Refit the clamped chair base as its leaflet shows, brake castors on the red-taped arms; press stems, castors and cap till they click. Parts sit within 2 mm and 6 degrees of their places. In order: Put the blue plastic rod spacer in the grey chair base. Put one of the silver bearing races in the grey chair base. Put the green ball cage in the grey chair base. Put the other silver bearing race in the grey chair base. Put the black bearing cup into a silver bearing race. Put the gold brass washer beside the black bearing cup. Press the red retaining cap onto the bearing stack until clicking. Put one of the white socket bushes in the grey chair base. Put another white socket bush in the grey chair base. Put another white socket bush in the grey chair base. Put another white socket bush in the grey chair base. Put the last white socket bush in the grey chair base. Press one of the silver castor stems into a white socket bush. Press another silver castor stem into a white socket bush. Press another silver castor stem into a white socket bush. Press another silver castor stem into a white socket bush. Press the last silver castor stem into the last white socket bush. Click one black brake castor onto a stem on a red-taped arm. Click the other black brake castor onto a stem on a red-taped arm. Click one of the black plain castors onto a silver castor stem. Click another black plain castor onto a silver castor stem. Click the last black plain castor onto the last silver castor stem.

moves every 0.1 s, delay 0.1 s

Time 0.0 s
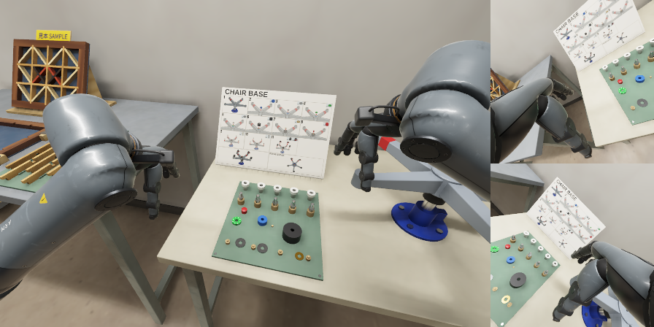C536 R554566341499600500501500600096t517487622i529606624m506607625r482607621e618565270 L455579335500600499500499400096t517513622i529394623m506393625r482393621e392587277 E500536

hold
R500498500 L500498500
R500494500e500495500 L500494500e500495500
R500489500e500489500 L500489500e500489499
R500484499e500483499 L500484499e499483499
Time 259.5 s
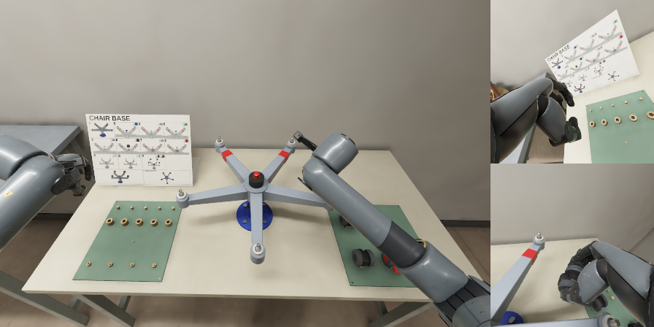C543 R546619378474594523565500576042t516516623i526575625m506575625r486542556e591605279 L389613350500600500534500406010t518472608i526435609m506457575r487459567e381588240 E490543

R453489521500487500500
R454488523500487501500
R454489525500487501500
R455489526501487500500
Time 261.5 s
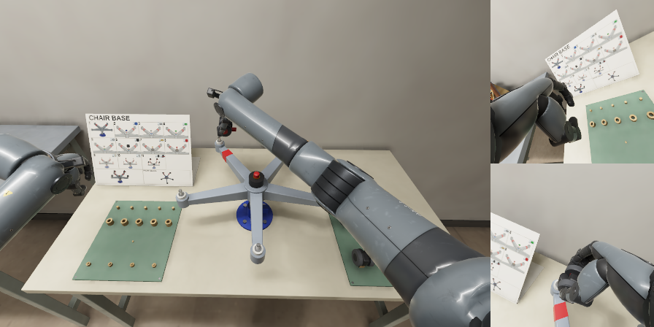C543 R479607417466594500501500600042t518516624i526576625m506575624r486543556e544576316 L389613350500600500534500406010t518472608i526435609m506457575r487459567e381588240 E490543

hold
hold
hold
R497503504501499501500
R495506508501498501500
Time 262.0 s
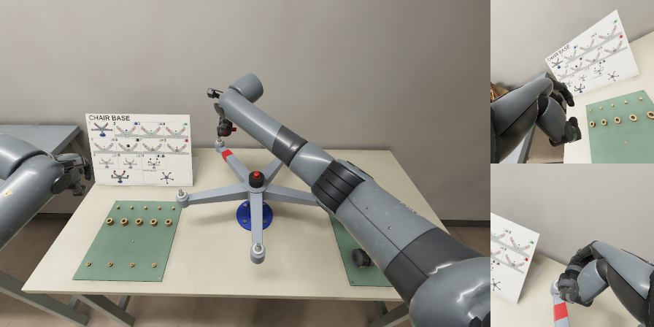C543 R479608418466594501500499600042t518516624i526576625m506575624r486543556e543576316 L389612350500600500534500406010t518472608i526435609m506457575r487459567e380588240 E490543

R496508506t503538488
R498509503500499500500
R500509501
R500508500
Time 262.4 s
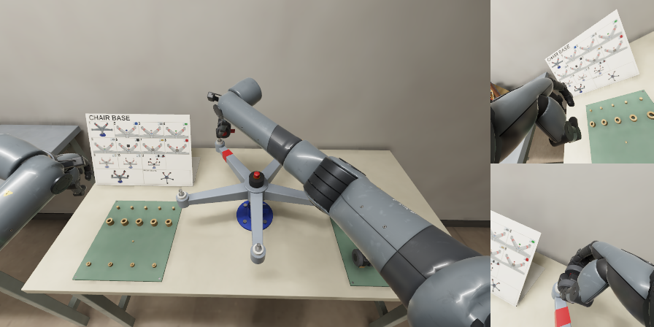C543 R478611419465594500498499600042t517516623i526575625m506575625r486543556e540575316 L389613349500600500534500406010t518472608i526435609m506457575r487459567e381588240 E490543

R501510500
R500509500
R500506500
hold
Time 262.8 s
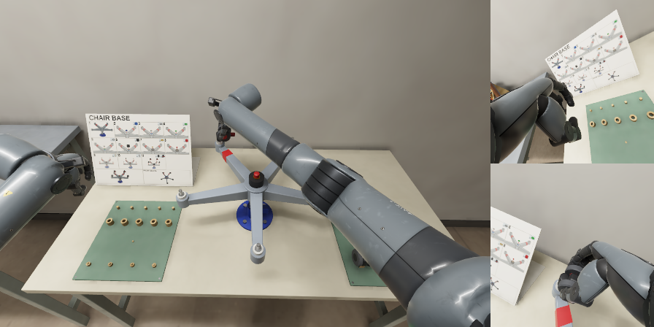C543 R478615420465594500498499600042t517516623i526576625m506575625r486543556e539576315 L389613349500600500534500406010t518472608i526435609m506457575r487459567e381588240 E490543

hold
R500504500
R500508500
R500513500
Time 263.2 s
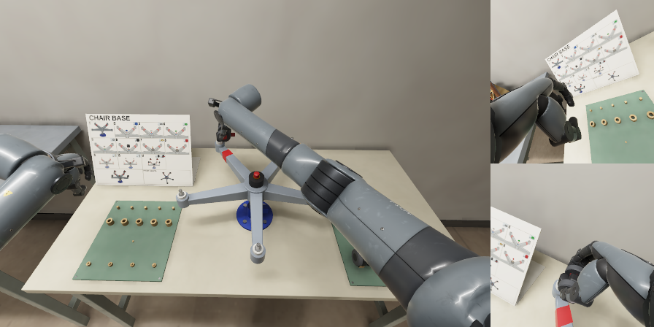C543 R478615420465594501498499600042t517516623i526576625m506575625r486543556e539576316 L389612350500600500534500406010t518472608i526435609m506457575r487459567e380588241 E490543

R500517500
R500518500
R500516500
R500510500
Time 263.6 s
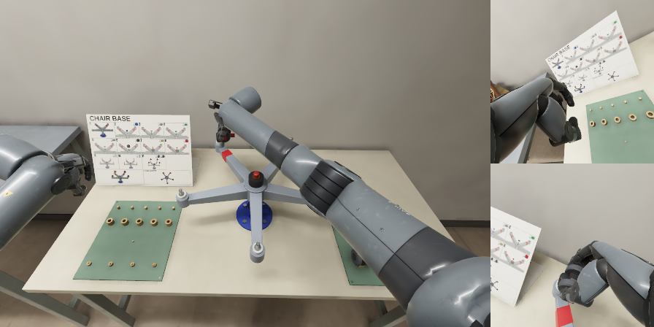C543 R477616421465594501498498600042t518517623i526576625m506575624r486543556e538576316 L389612350500600501534501406010t518472608i526435609m506457575r487459567e380588241 E490543

R501505500
R501501500
R501497500
R500497500
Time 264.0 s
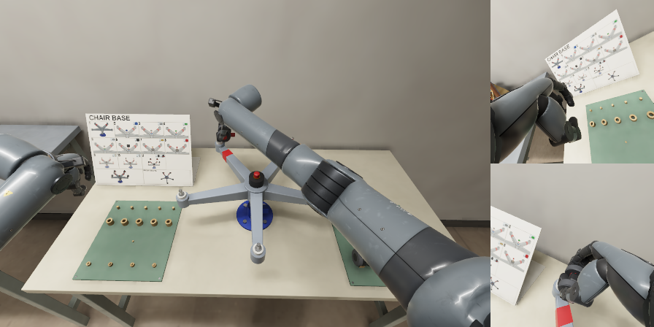C543 R478615419465594500498499600042t517517623i526576625m506575625r486543556e539576315 L389613349500600500534500406010t518472608i526435609m506457575r487459567e381588240 E490543

R500496500
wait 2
Rt501520496i499490498m500490497
Rt500501500i500500501m500499500
Rt500499500i500501500m500501500
Rt500499500i500502500m500502500
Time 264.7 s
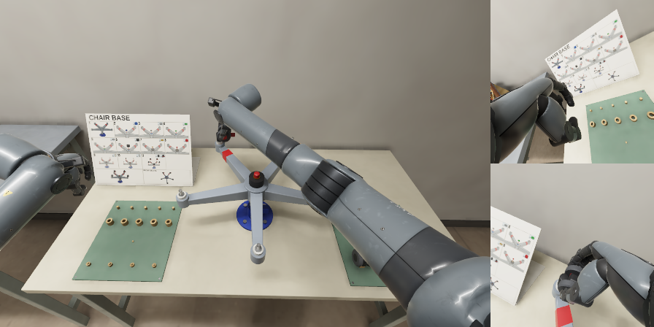C543 R478615419465594500498499600046t517514624i526577626m506576625r486543556e539576315 L389613349500600500534500406010t518472608i526435609m506457575r487459567e381588240 E490543

Rt500499500i500502500m500502500
Rt501499500i500503500m500503500
Rt501493500i501507500m500508500r500498504
Rt500491500i501509500m500510500r500497506
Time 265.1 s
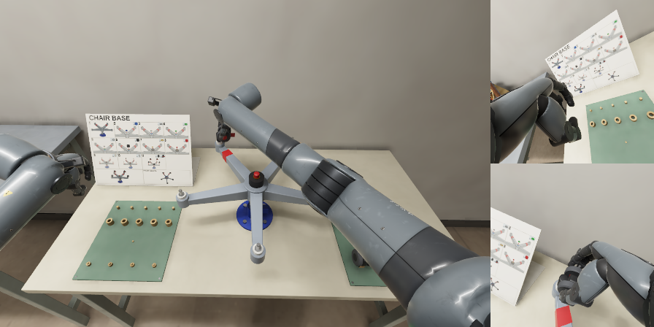C543 R478614420465594500498499600052t517512624i527580625m506580625r486543557e539576315 L389613350500600500534500406010t518472608i526435609m506457575r487459567e380588240 E490543

Rt500494500m500507500r500498507
Ri500503500r500499506
Rr500500504
Ri500500499r500500503
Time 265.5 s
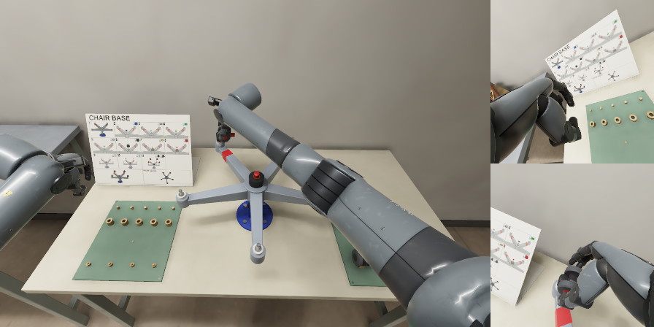C543 R478614420465594500498499600065t517506624i527587625m506587625r487540565e539576315 L389613350500600500534500406010t518472608i526435609m506457575r487459567e380588240 E490543

hold
hold
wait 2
R500495500
R500488500
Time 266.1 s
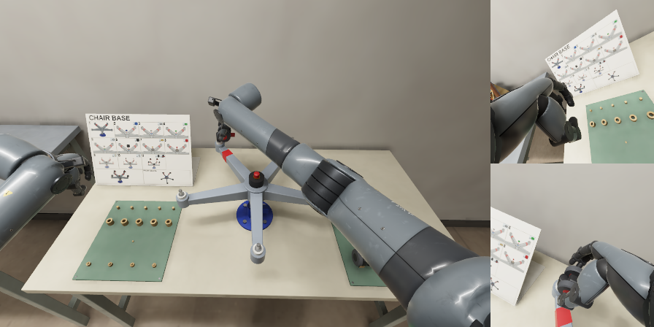C543 R478614419465594500498499600065t517506624i527587624m506587625r487540566e539575315 L389613350500600500534500406010t518472608i526435609m506457575r487459567e380588240 E490543

R501481499500501500500
R502476499500502500500
R509477497500503500500
R519483494500504500500e524505501
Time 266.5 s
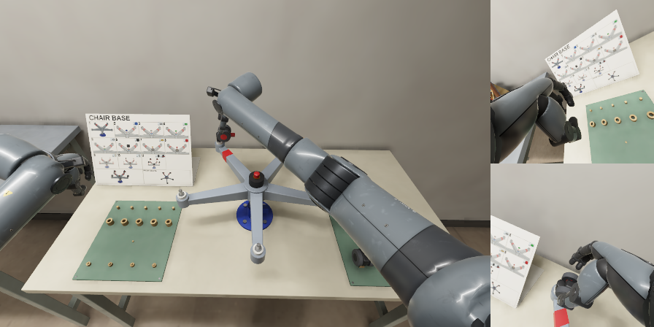C543 R478605419465594501500499600065t517506624i527587624m506587625r487540566e540574316 L389613350500600500534500406010t518472608i526435609m506457575r487459567e381588240 E490543

R530492490500505499500
R539497488500506499500
R543502486499510499500
R542504486498514499500
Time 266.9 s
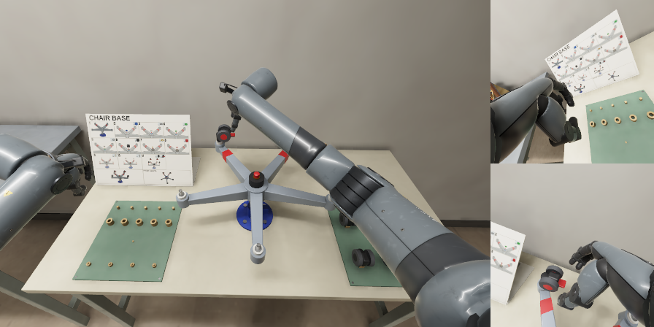C543 R495602414467594505512499599065t517506624i527587624m506587625r487540566e557582313 L389613350500600500534500406010t518472608i526435609m506457575r487459567e380588240 E490543

R541507486498517498500
R545510485499517498500
R549512484499516498500e531515484
R550513484499514498500
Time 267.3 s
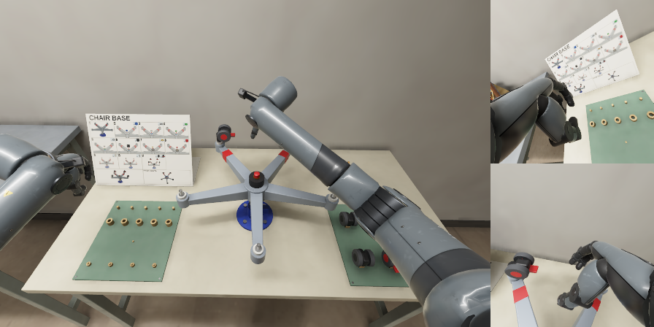C543 R514606408471595512536499593065t517506624i527587624m506587625r487540566e570589307 L389613350500600500534500406010t518472608i526435609m506457575r487459567e381588240 E490543

R550513483499513498500
R549514481498512498500
R548514480498512499500
R547514478499513499500
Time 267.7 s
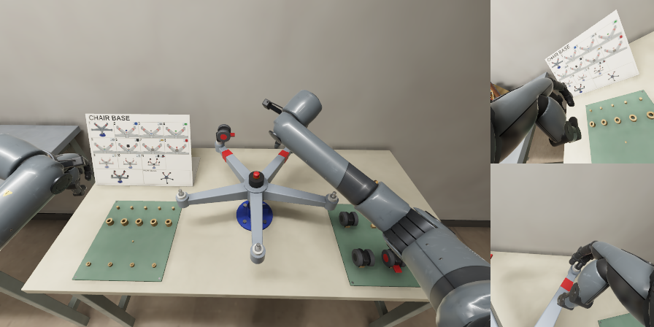C543 R536612400475596516553500585065t517506624i527587624m506587625r487540566e582595298 L389612350500600500534500406010t518472608i526435609m506457575r487459567e381588240 E490543

R546514476499513498500e526508474
R545514474499513498500
R544514473499513499500
R543515471498512499500
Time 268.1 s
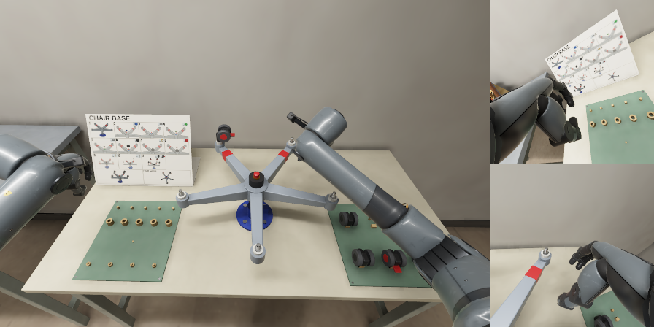C543 R555618389480596519569499573065t517506624i527587624m506587625r487540566e592599285 L389613350500600500534500406010t518472608i526435609m506457575r487459567e380588240 E490543

R541514470498512499500
R540514468498513499500
R539514466498513499500e518503467
R537514464498513499500e517501466
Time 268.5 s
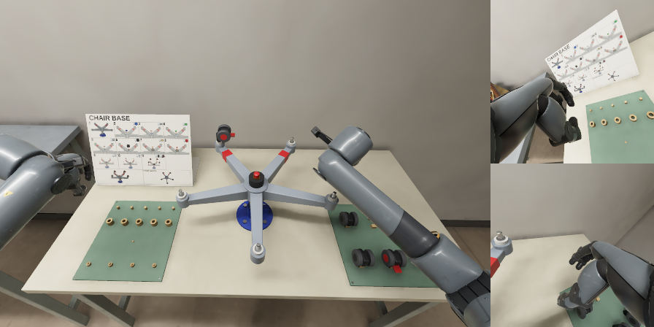C543 R573624375485597520581500559065t517506624i527587624m506587625r487540566e600601271 L389613349500600500534500406010t518472608i526435609m506457575r487459567e380588240 E490543

R536514463498512499500
R535514462498512499500
R533514461498513499500
R532514460498514499500e507501464
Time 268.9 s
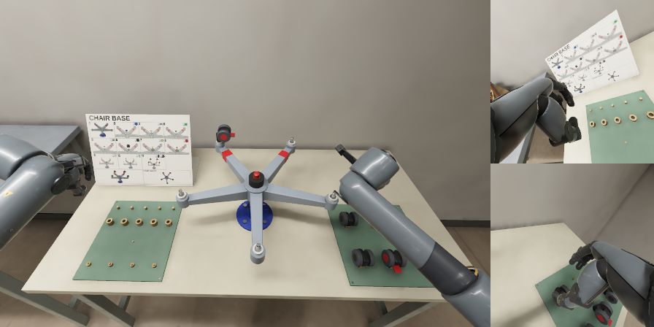C543 R589630358490597521591500542065t517506624i527587624m506587625r487540566e605602255 L389613350500600500534500406010t518472608i526435609m506457575r487459567e380588240 E490543

R531516461498515499500e505500466
R530516463498517499500e500501470
R528517465498517499500e497502473
R526519468498515499500e497502476
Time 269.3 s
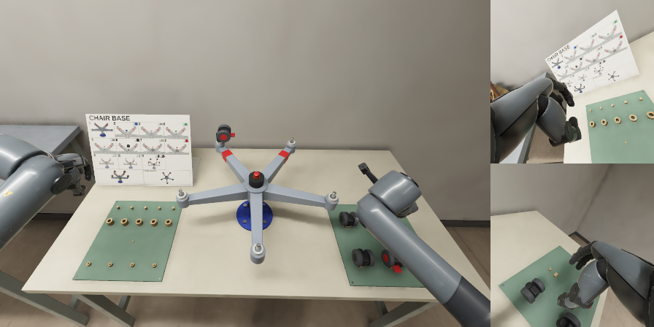C543 R602637342496598520598500520065t517506624i527587624m506587625r487540566e606603241 L389613350500600500534500406010t518472608i526435609m506457575r487459567e380588240 E490543

R525523469498513500500e497501475
R525527469498510500500
R521529474499507499500
R514530482499506499500
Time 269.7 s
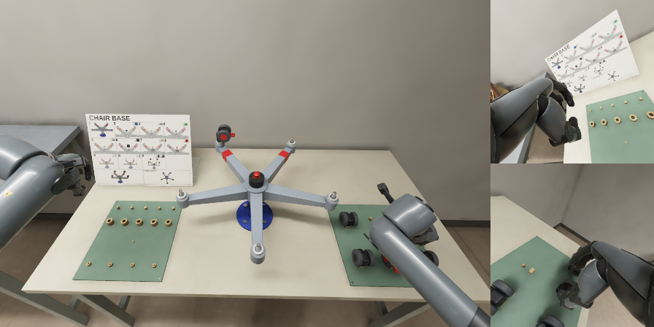C543 R613648329499598519600500504065t517506624i527587624m506587625r487540566e604603229 L389613350500600500534500406010t518472608i526435609m506457575r487459567e380588240 E490543

R507526491499505500500
R503519498499503500500
R500511500
hold
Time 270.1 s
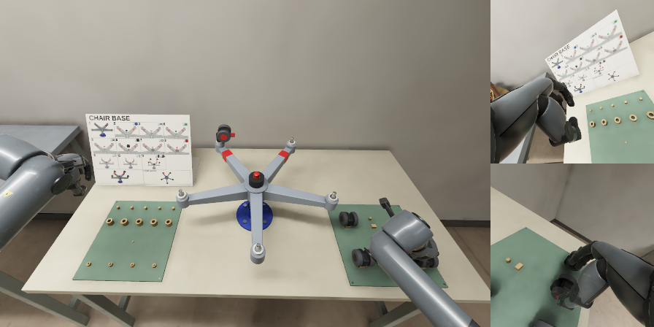C543 R614657326500599517600500499065t517506624i527587624m506587625r487540566e602605228 L389613349500600500534500406010t518472608i526435609m506457575r487459567e380588240 E490543

hold
hold
R500500500
hold
hold
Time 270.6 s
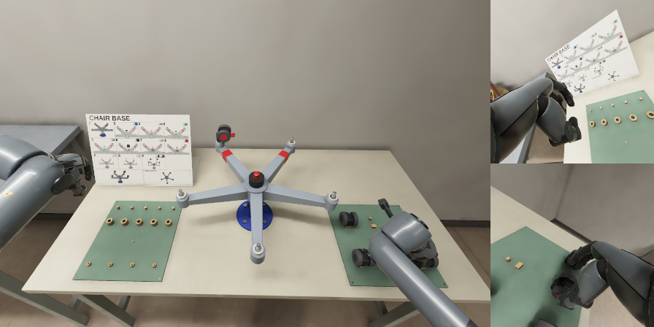C543 R614657326500599517600500499065t517506624i527587624m506587625r487540566e602605228 L389613349500600500534500406010t518472608i526435609m506457575r487459567e380588240 E490543

hold
R500506501501501500500e501499502
R500513501
R500518501
R500520501
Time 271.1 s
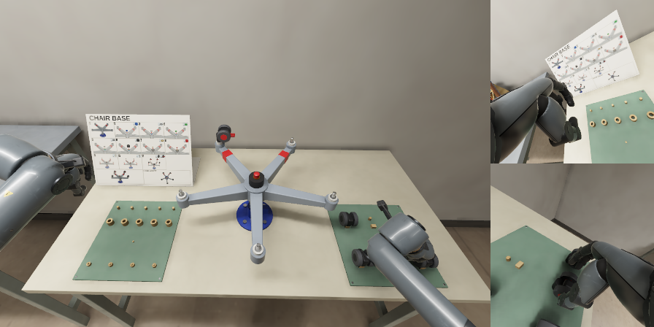C543 R614661327500598518600500498065t517506624i527587624m506587625r487540566e601605229 L389613350500600500534500406010t518472608i526435609m506457575r487459567e380588240 E490543

R500517500
R500511500
R500505500
hold
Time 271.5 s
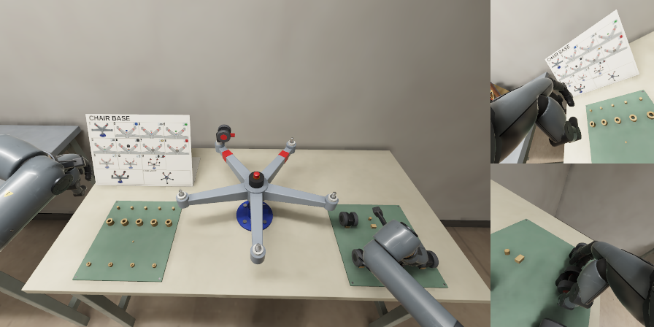C543 R614668327500598518600500498065t517506624i527587624m506587625r487540566e600607229 L389613350500600500534500406010t518472608i526435609m506457575r487459567e380588240 E490543

hold
Rt500503500i500497500m500497500
Rt500505500i499494500m500495500
hold
Rt500504500i499495500m500495500
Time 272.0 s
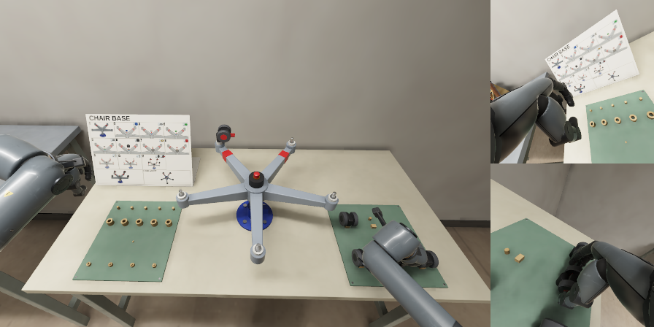C543 R614668327500598518600500498056t517510624i527582624m506583625r487540566e600607229 L389613350500600500534500406010t518472608i526435609m506457575r487459567e380588240 E490543

Rt500504500i500495500m500494500
Rt500504500i500495500
Rt499504500i500495500m500494499
Rt499504500i500495500m500494499
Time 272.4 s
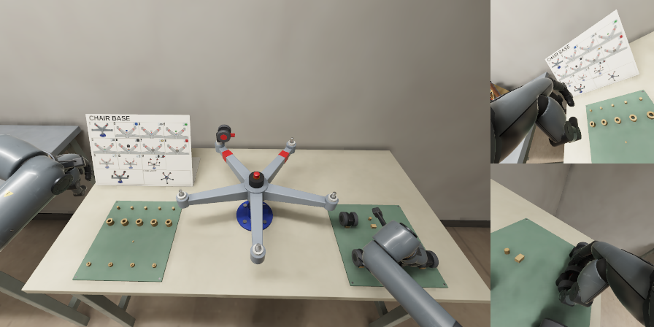C543 R614668327500598518600500498047t517513624i526577625m506578625r487540566e600607229 L389613350500600500534500406010t518472608i526435609m506457575r487459567e380588240 E490543

Rt500499500i500500501m500499500
Rt501514498i500495499m500494498r500500499
Rt502528494i499488497m500488496r500500497
Rt503539489i499481495m500482494
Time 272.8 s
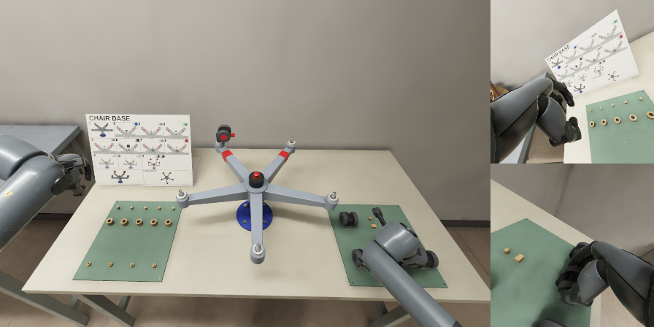C543 R614668327500598518600500498044t517515623i526576624m506576624r487541565e600607229 L389613350500600500534500406010t518472608i526435609m506457575r487459567e380588240 E490543

Rt503537489r500500497
Rt504538489i498480496m500480494r500500497
R500498499
R500491499r500500497
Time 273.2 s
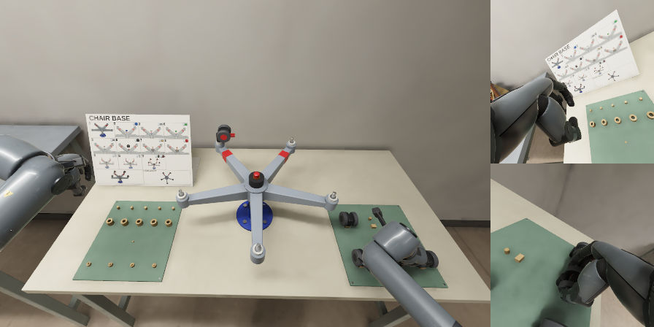C543 R614667327500598518600500498042t516516623i526575625m506575624r487541562e600607229 L389613350500600500534500406010t518472608i526435609m506457575r487459567e380588240 E490543

R499484501500499500500
R495474506500495500500t505538488r500500497e509493502
R490467512500492500500e511492507
R484464521499491500500e508496517
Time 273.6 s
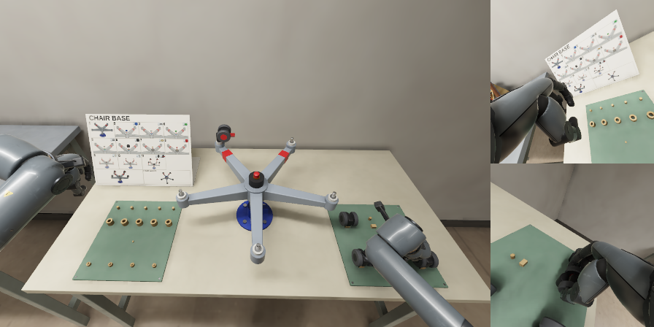C543 R612657330499598518600500505042t516516623i526575625m506575625r487541558e603604230 L389613350500600500534500406010t518472608i526435609m506457575r487459567e380588240 E490543

R479465529499492500500r500501498e505500527
R477470532500492500500e503501531
R478475531500490500500
R481480526500486500500r500502499
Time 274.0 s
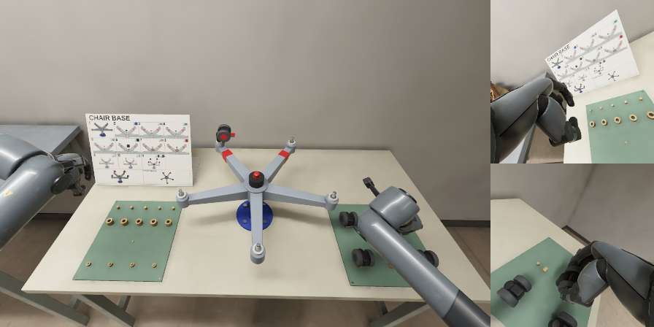C543 R603643343497598517598500518042t516516623i526575625m506575625r487541557e605604242 L389613349500600500534500406010t518472608i526435609m506457575r487459567e380588240 E490543

R484484521500484500500
R485486521500482500500
R483485523500482500500
R482485526500482500500e506491517
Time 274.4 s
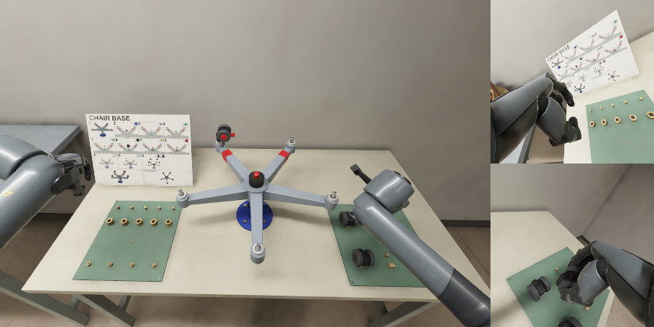C543 R595637353493599516590500543042t516516623i526575625m506575625r486543556e607602249 L389612350500600500534500406010t518472608i526435609m506457575r487459567e380588240 E490543

R480484528500482501500e505490520
R478483530500482501500e502492524
R476482532501482500500e500493528
R474481536501482500500
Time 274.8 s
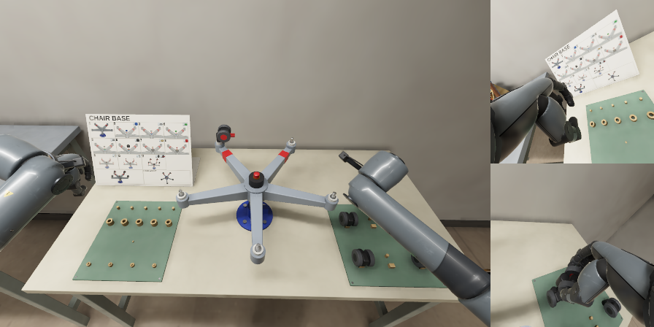C543 R587631364489599513577500563042t516516623i526575625m506575625r486543556e608599256 L389613350500600500534500406010t518472608i526435609m506457575r487459567e380588240 E490543

R473480538500482500500
R473480538500482501500
R474482536501482501500t506538488m500481494
R476484533501482500500
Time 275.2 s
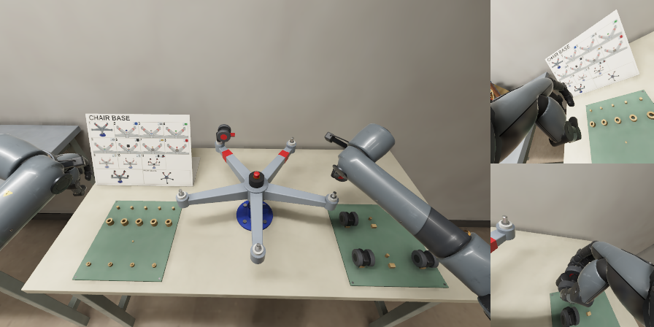C543 R574621382486599509554500584042t517516623i526575625m506575625r486543556e604594275 L389613349500600500534500406010t518472608i526435609m506457575r487459567e380588240 E490543

R478485531500482500500
R479486528500482501500
R481488526501482501500
R483489524501482500500
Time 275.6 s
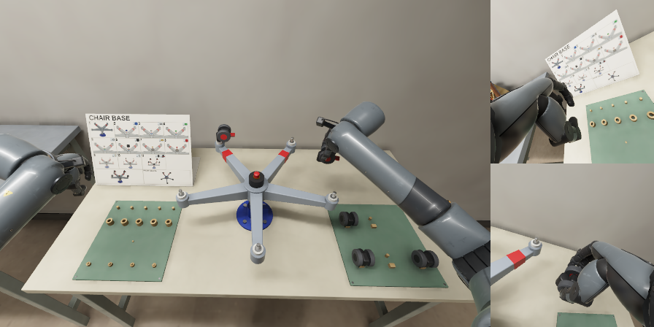C543 R565615395483599505529500596042t518516624i526575625m506575625r486543556e600590286 L389613349500600500534500406010t518472608i526435609m506457575r487459567e380588240 E490543

R484489522500483500500
R483489523500484501500
R481489526501487501500
R478487530501492500500
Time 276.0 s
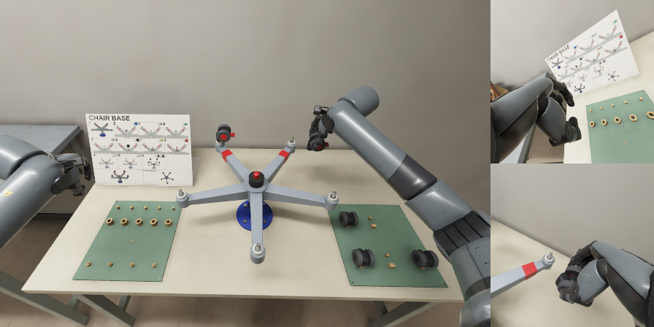C543 R557610405482598501506500600042t518516624i526575625m506575625r486543556e593585297 L389612350500600500534500406010t518472608i526435609m506457575r487459567e380588240 E490543

R476486533
R478489529500499500500
R483494522501499500500
R490500513501499500500
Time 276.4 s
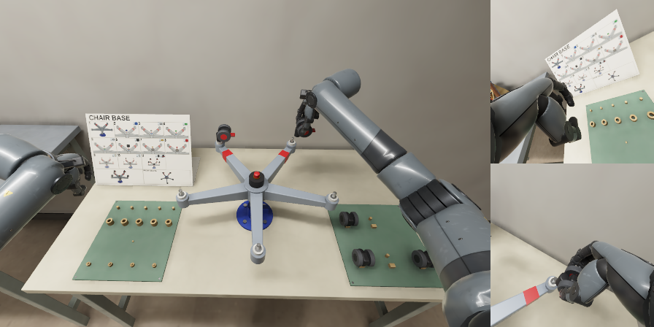C543 R548606417483598500502500600042t518516624i526575625m506575625r486543556e582579308 L389613349500600500534500406010t518472608i526435609m506457575r487459567e381588240 E490543

R497505505
R500504501
hold
Rt503538488
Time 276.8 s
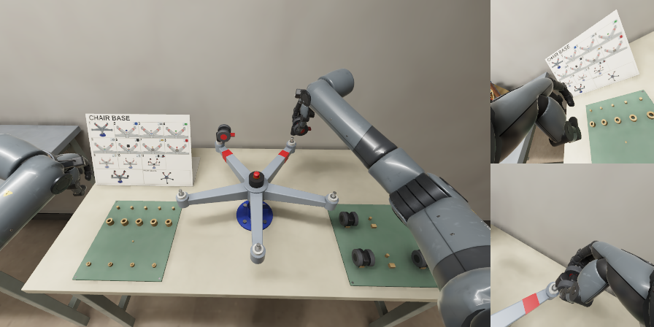C543 R547607419483598500501500600042t518516624i526575625m506575625r486543556e579579309 L389612349500600500534500406010t518472608i526435609m506457575r487459567e380588240 E490543

hold
hold
hold
hold
R500504498500498500500
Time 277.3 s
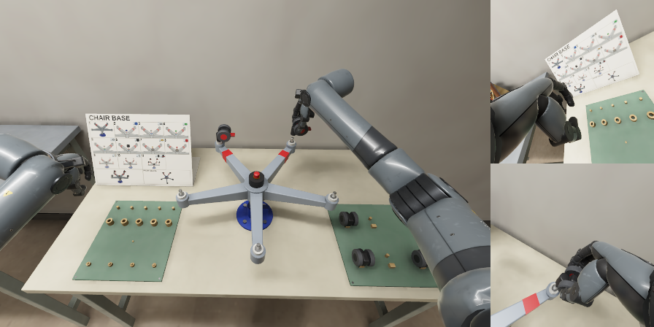C543 R547607419483598501501500600042t517516624i526575625m506575625r486543556e580579309 L389613350500600500534500406010t518472608i526435609m506457575r487459567e380588240 E490543

R499507497499498500500
R499508498499499500500
R499507500
R500507500
